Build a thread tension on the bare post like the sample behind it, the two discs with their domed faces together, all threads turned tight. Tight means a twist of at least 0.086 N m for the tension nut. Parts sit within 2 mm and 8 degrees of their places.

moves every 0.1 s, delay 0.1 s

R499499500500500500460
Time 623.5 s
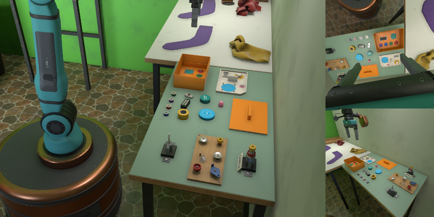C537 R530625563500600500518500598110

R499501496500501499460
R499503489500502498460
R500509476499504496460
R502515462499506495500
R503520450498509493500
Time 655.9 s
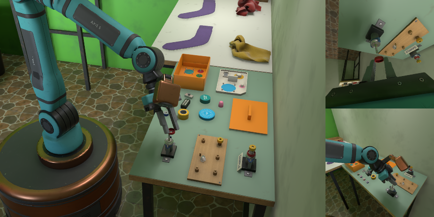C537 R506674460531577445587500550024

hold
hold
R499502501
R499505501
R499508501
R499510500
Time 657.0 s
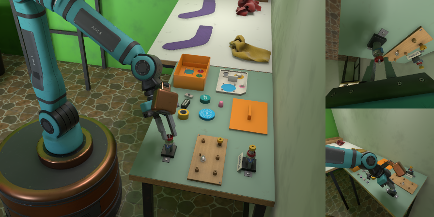C537 R505682461531578445587500549024

R500502501500500500508
hold
hold
hold
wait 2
R499491500
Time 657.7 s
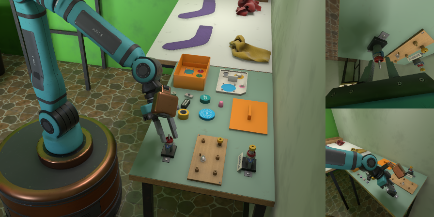C537 R505684461531578445587500550032

R501482500500499500494
R510470496500495500500
R522468491500491500500
R539483484500488500500
R550505480500487500500
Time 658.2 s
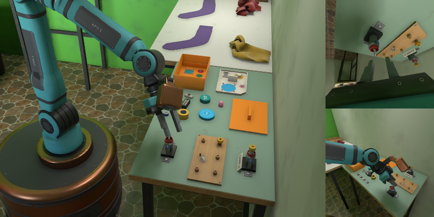C537 R509675459534578448584500555032

R554526479500487500500
R549534481500488499500
R538529485500491499500
R526521490500493499500
R513510495
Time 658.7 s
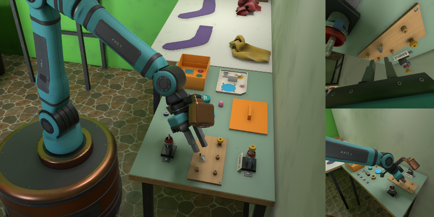C537 R530686450542578454573500568026

R505503499
hold
hold
hold
R499505501
R499511502
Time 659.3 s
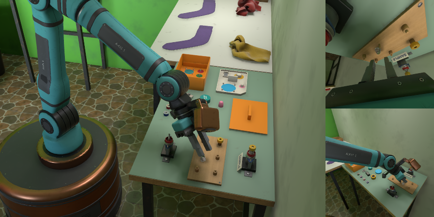C537 R532687450544578456571500570026

R499516502
R500515501
R499510501
hold
hold
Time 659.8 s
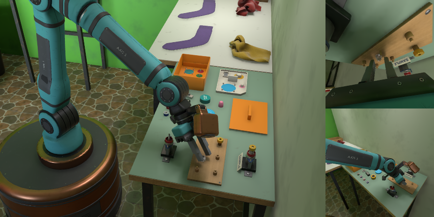C537 R532693450544578456571500570026

hold
R500498501500500500487
hold
hold
hold
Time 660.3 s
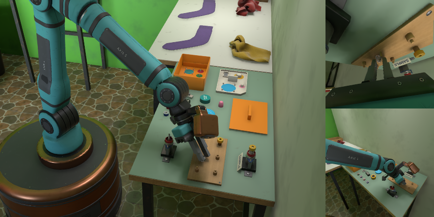C537 R532693450544578456571500570016

hold
R499499501499500500496
hold
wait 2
R500491501
R498482502500499500500
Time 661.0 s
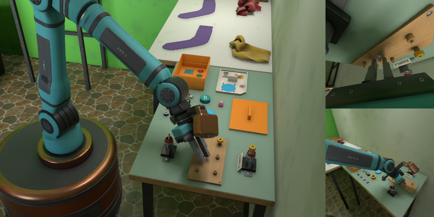C537 R532693450544578455571501570016

R487469506500498500500
R473461511500497500500
R460456516500497499500
R453457520500496499500
R449466521500496500500
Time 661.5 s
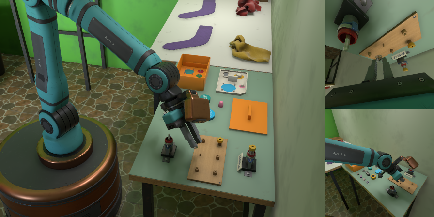C537 R524680453546578457569500572016

R449476522500496501500
R459491517500497501500
R472500512
R486504506501499500500
R494503503
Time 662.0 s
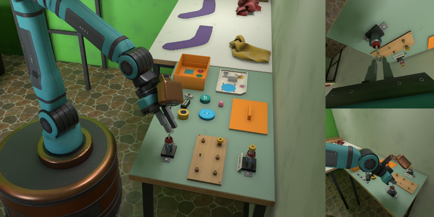C537 R506673461547578459565500576016

hold
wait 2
R500503500
R500508500
R500512500
R499512501
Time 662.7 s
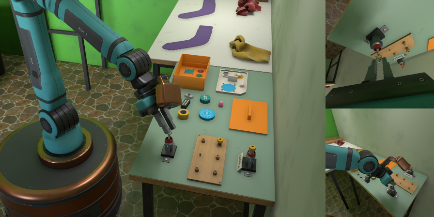C537 R506675461548578459565500576016

R499511501
R499511501
R499510501
R499508500
R499505500
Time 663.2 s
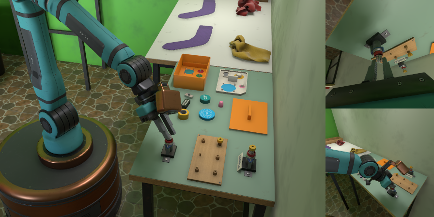C537 R506681461548578459565500576016

R499502500499500500510
R499500501499500500506
hold
hold
hold
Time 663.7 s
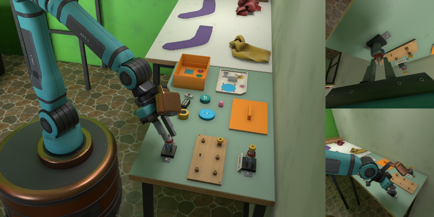C537 R505682461548578459565500576022

hold
hold
R500491500501498500500
R500484501501496502509
R503479501503487505500
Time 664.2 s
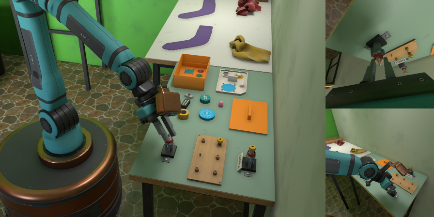C537 R506682461548578459565500576022

R508479503505478508500
R517484504507469511500
R526491506507465513500
R534498508505462515500
R539505509504460516500
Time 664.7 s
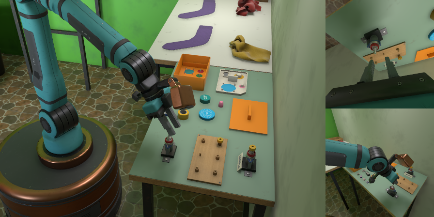C537 R510675462547586481537501593031

R542510510502459517500
R543514510500459518500
R543515510497459517500
R541516509495459517500
R540515508493459516500
